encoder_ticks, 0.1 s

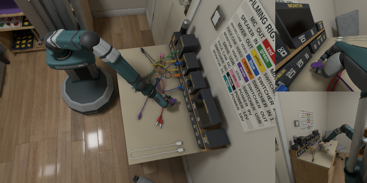R joints -54 54 81 -19 69, 497 654 54, -8 83 -55, 100 10 0, 7, tips 15 31 124, 16 62 125, 6 44 63. Torso joints 506. Base. Camera 772 348 996, -37 10 -92, 18 98 4
1439,2662,2967,1835,2827,7,15,31,124,16,62,125,6,44,63,506,0,0,2048

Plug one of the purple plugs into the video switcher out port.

1440,2664,2964,1837,2828,0,16,44,120,18,49,121,6,44,64,506,-43,0,2048
